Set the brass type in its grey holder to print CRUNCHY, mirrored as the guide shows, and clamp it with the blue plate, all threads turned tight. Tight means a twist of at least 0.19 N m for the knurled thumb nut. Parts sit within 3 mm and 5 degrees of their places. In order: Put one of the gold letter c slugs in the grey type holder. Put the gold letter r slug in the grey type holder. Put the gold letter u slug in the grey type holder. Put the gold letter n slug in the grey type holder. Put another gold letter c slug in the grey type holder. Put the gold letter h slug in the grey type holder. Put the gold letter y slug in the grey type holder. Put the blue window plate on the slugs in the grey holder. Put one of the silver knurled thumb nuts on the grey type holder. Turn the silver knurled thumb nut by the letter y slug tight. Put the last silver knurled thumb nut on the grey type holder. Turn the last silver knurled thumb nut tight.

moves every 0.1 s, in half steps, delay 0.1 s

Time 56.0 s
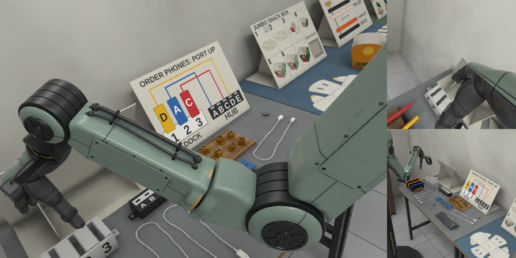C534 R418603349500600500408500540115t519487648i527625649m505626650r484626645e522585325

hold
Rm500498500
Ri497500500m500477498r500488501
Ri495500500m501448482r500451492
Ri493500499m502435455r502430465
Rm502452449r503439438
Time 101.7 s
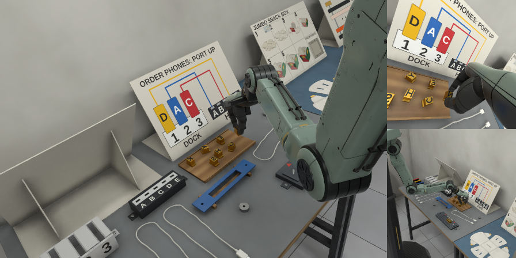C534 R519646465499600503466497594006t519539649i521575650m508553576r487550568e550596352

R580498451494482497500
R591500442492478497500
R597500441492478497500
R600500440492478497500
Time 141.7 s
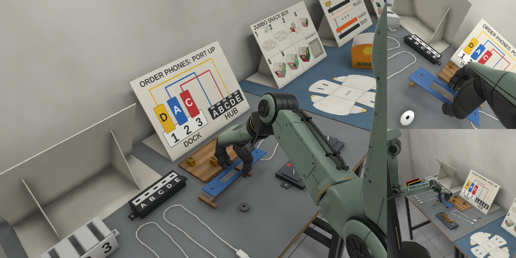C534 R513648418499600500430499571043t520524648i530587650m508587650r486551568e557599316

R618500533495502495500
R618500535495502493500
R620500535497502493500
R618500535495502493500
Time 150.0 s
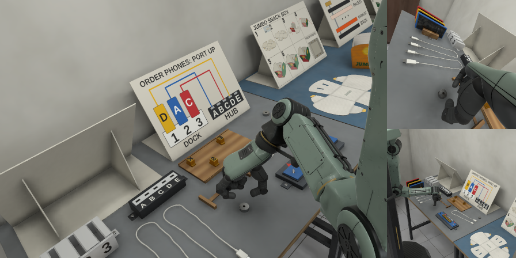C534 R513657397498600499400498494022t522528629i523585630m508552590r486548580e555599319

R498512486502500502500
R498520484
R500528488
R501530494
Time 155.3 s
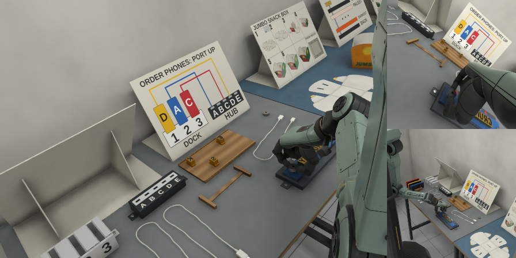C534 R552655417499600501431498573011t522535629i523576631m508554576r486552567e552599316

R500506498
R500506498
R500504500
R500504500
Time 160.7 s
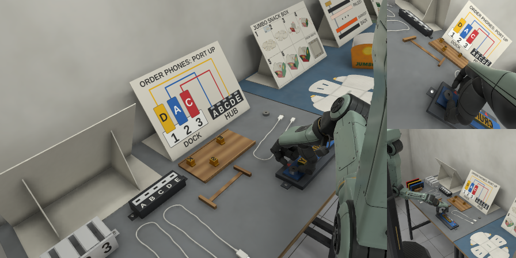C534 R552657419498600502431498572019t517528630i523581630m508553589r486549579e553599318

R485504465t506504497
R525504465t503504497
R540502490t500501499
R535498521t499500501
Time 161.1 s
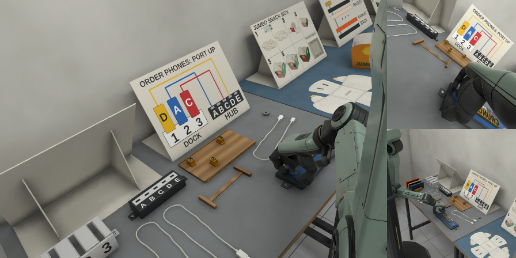C534 R551658412498600502431497573016t524532628i523582630m508553589r486549579e550598311

R538500528
R539500526
R506500531i500494499
R467498536
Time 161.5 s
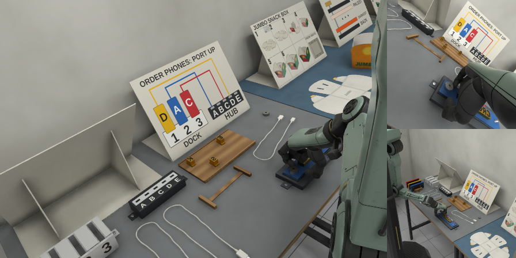C534 R558658418498600502431497573017t523531629i523583630m508553589r486549579e552599318

R460498512i500499500
R466498481i500501500
R462500470
R456502469
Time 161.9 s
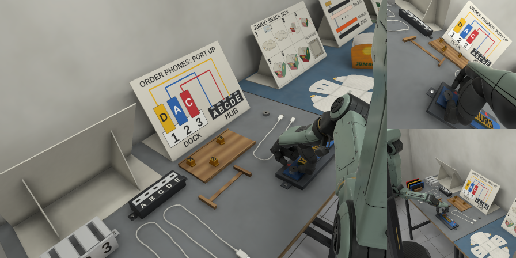C534 R552657420498600502431498572019t517528630i523581630m508553589r486549579e553599318

R485504465t506504497
R525504467t503504497
R540502490t501501499
R536498519t499500500
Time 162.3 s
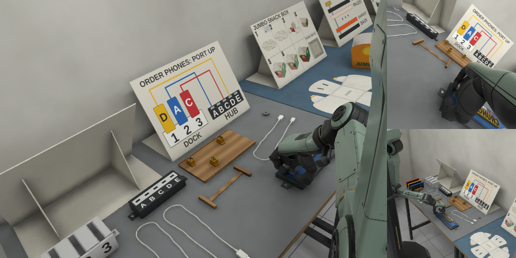C534 R550658413498600502431497572016t523531628i523582630m508553589r486549579e550598311

R538500528t498499501
R539500526i500496499
R506500531
R469498536i500497499
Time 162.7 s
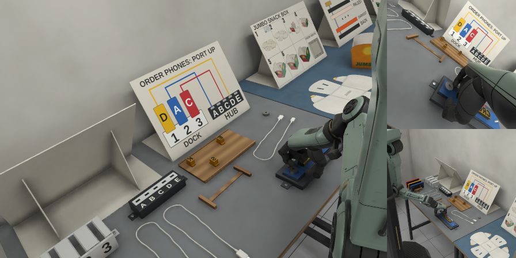C534 R558658418498600502431497572018t522531629i523583631m508553589r486549579e552599318

R460498512i500499500
R466498481i500501500
R462500470i500501500
R456502469t507502499
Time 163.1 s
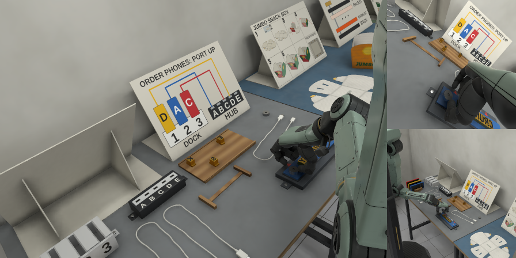C534 R552657420498600502431498572019t516529630i523581630m508553589r486549579e553599319

R485504465t508504497
R523504465t505505497
R538502489t500501499
R536498519
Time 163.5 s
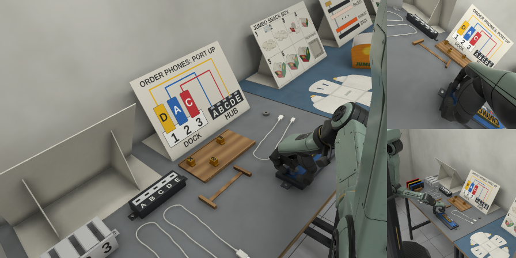C534 R551658412498600502431497572016t525532628i523582630m508553589r486549579e550598311

R538500528t498499501
R543502522i500496500
R529500510i500494499
R510498501
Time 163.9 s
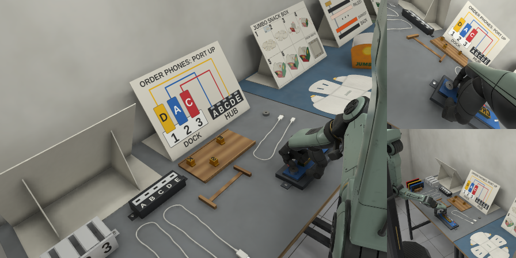C534 R558658417498600502431497572018t523531629i523584631m508553589r486549579e551599318

Ri500499500
Ri500501500
hold
hold
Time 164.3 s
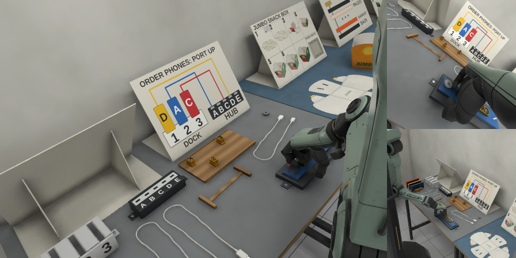C534 R559658418498600502431497573017t523531629i523581631m508553589r486549579e552599319

R477500521
R454498536
R456498514
R468500481
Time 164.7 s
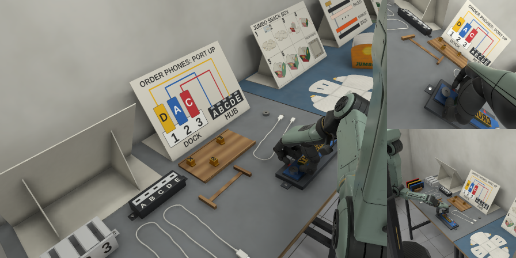C534 R553657422498600502431498572018t522530629i523582630m508553589r486549579e553599321

R462502470
R456504469
R483504465t507504497
R523504467t504504497
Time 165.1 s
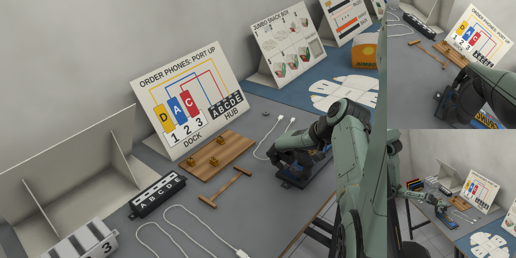C534 R548657416498600502431497572019t522530630i523582630m508553589r486549579e552599314

R540504490t501501499
R536500519t499500500
R538498528
R539500526i500497499
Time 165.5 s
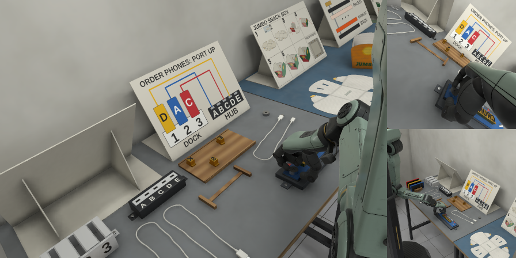C534 R554658416497600502431496572018t523532628i523585631m508553589r486549579e550599314

R506500531i500495499
R467498536
R460498510i500499500
R466500481
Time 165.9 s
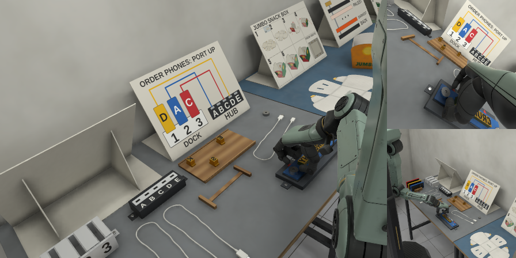C534 R555657422498600502431497572017t523531628i523581630m508553589r486549579e553599321

R462502470i500501500
R456504467t507502500
R483504463t509504498
R521506467
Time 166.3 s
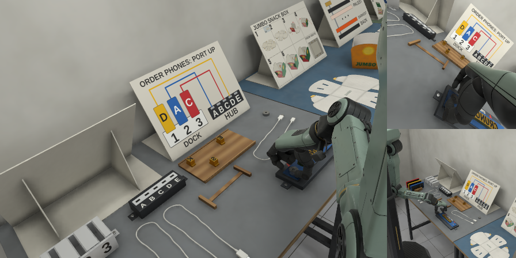C534 R548657416498600502431497572018t522530630i523582631m508553589r486549579e552599314

R538504489t500501499
R536500519t498500500
R538498528
R539500526t499499500i500496499
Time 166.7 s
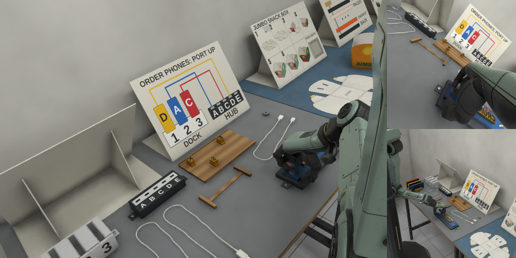C534 R554658415497600502431496572018t523532628i523586631m508553589r486549579e550599314

R505500533
R467498536i500497499
R460496510
R466500481i500501500
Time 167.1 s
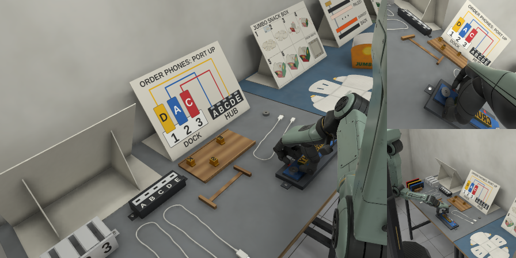C534 R554658422498600502431497572018t522530628i523581630m508553589r486549579e553599321

R462500470i500501500
R456502469t506502499
R485504465t507504498
R521506467
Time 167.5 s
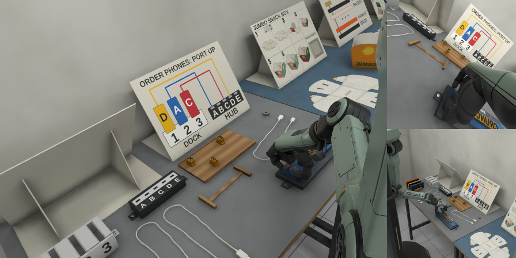C534 R549657417498600502431497572020t521528630i523582630m508553589r486549579e552599314

R538504489t501501500
R536498519t499500500
R538498528i500499500
R539500526
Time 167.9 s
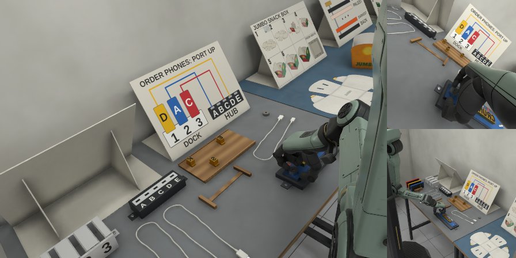C534 R554657416497600502431496572018t523532628i523585631m508553589r486549579e550599314

R504502531i500495499
R467500536
R460498512
R466498481i500501500
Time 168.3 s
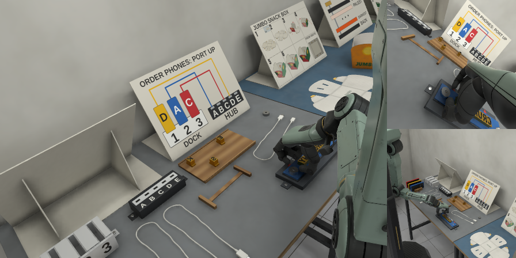C534 R555658422498600502431497572016t523531628i523581630m508553589r486549579e553599321

R462500470
R456502469t506502499
R485504465t507504498
R521504467
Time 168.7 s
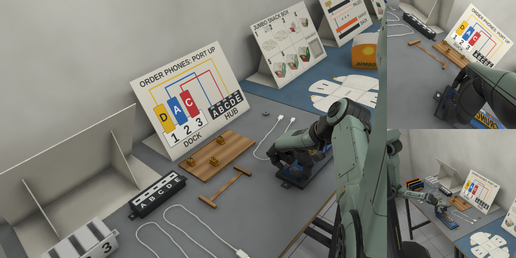C534 R548657416498600502431497572018t522530629i523582630m508553589r486549579e552599314

R538502489t500501500
R536500519
R538500528i500499500
R539500526t499499500
